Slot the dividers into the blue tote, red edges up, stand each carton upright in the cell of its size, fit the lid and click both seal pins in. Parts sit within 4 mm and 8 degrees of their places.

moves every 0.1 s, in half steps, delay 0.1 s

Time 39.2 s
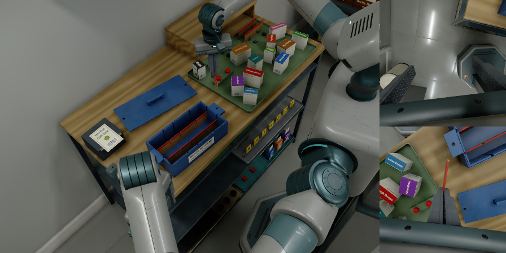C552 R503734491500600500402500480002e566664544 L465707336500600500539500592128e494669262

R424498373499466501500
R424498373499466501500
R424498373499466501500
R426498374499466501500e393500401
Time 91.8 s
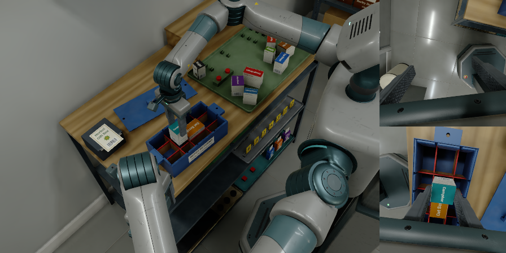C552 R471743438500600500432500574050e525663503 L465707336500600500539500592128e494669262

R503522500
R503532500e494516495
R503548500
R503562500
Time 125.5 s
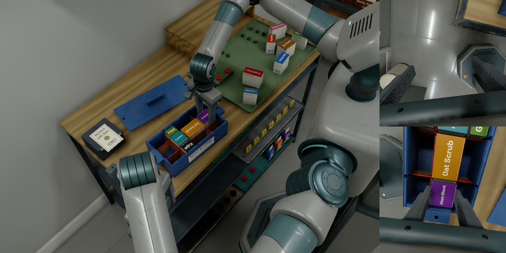C552 R497757461500600500432500573050e543660526 L465707336500600500539500592128e494669262

hold
hold
hold
R503498500500500500508
hold
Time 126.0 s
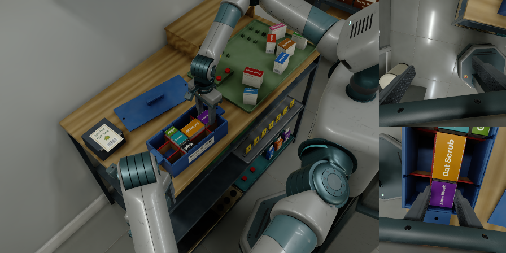C552 R497758461500600500432500573053e543660526 L465707336500600500539500592128e494669262

hold
hold
R501484501
R501458501
R510432512500502500500e523454508
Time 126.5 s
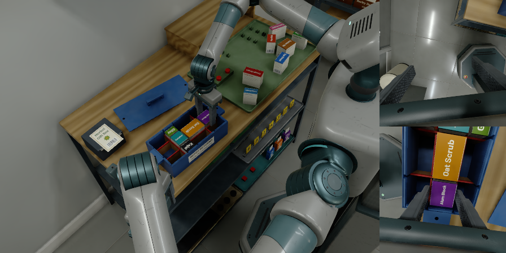C552 R497757461500600500432500573058e543659526 L465707336500600500539500592128e494669262

R527416536500508500500
R548426563500514500511
R564450589500522500500
R578476607500524500500
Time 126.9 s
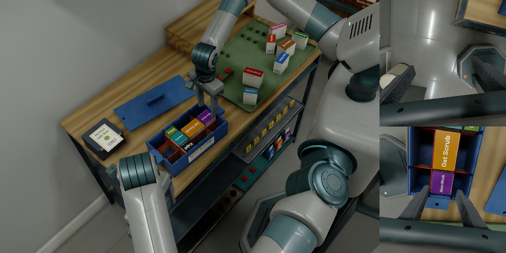C552 R501745467500600500436499576069e553652533 L465707336500600500539500592128e494669262

R584492616499526499500e620500576
R585498617499528499500
R587500616500528500500
R587498616501528499500
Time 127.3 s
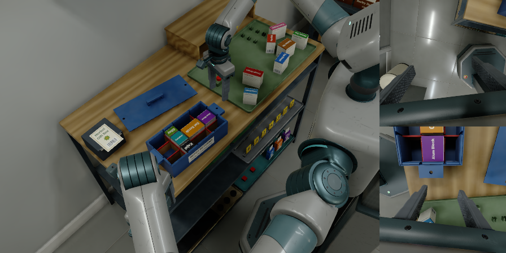C552 R514743485500600499448500585069e574652545 L465707336500600500539500592128e494670262

R588498617501528499500e641516554
R587498618501528499500
R587500618500528500500
R587500618500526500500
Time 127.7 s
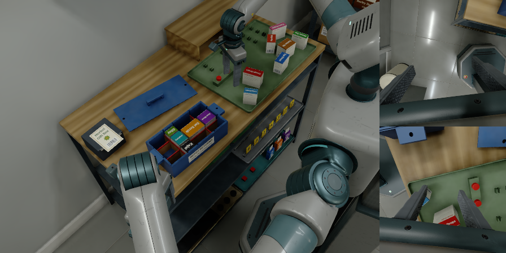C552 R527743504499600500461500592069e597656554 L466707336500600500539500592128e494669262

R588500617501526499500e641534521
R587500618501526499500e633534512
R585498617501528499500e632534505
R585500617501528499500
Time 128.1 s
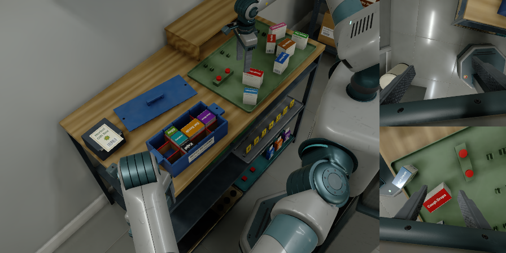C552 R540743524499600499476500597069e621662557 L466707336500600500539500592128e494669262

R585498617501528499500
R587500616501528499500
R587498616501528499500
R585498617501528499500
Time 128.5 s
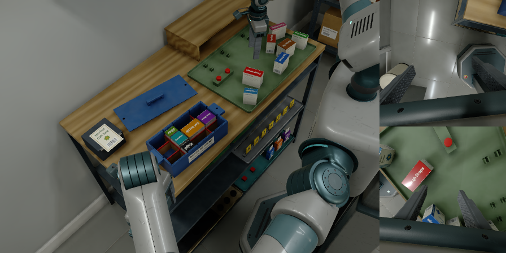C552 R554743543500600499491501600069e640670555 L466707336500600500539500592128e494669262

R585498617503526500500
R585504617503526500500
R585510614501526499500
R573524598501524499500
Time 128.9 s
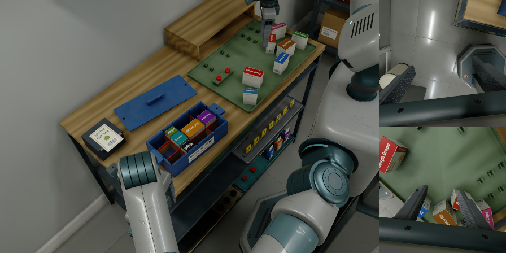C552 R567744562499600500506501600069e653677552 L466707336500600500539500592128e494669262

R554540572501518499500
R533542541
R515530519
hold
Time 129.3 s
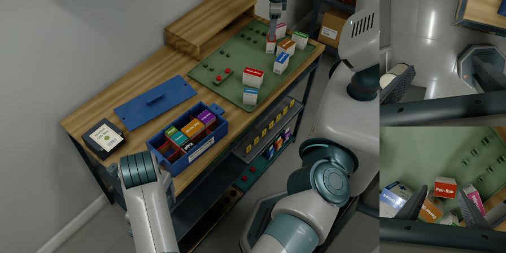C552 R575749573500600499516501599069e657679550 L466707336500600500539500592128e494669262

hold
hold
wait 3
R501498496
hold
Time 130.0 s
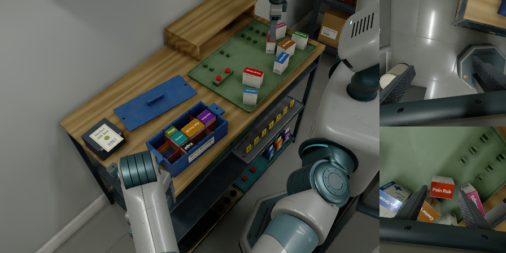C552 R575751574500600500516500599069e657679550 L466707336500600500539500592128e494669262

hold
hold
R501508499500500500497
R503520497
R503528497500500500497
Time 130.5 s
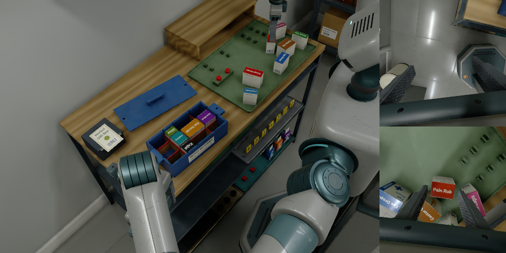C552 R576751573500600500516500599066e657680550 L466707336500600500539500592128e494669262

R503526497
R501518499501500501497
hold
R501502499500500500497
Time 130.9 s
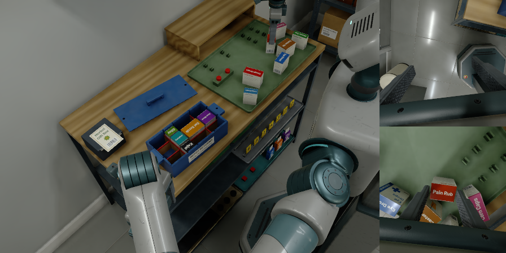C552 R576755573500600500516500599060e657680550 L466707336500600500539500592128e494669262

hold
R501498499500500500497
hold
R501498499501500501497
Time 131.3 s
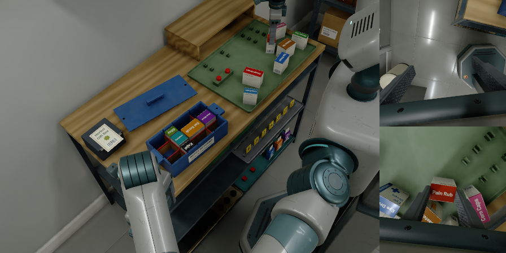C552 R576756573500600500516500599055e657680550 L466707336500600500539500592128e494669262

hold
hold
R500494500
R500470500
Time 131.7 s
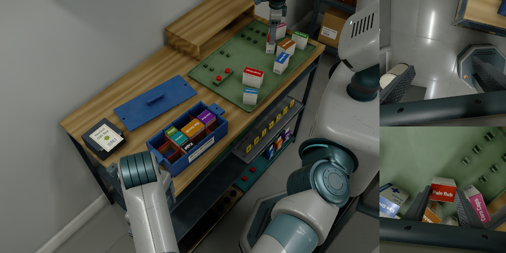C552 R576756573500600500516500599054e658680550 L466707336500600500539500592128e494669262

R500440500
R500404497
R498382490
R485382467499504499500
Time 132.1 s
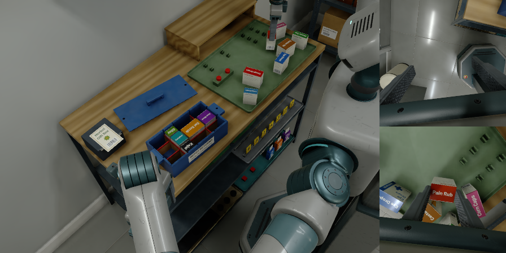C552 R575746573499600501516499599054e658679550 L466707336500600500539500592128e494669262

R469398442499508499500
R450430413499514499500
R439462392500516500500e454466515
R433484381500518500500e444458516
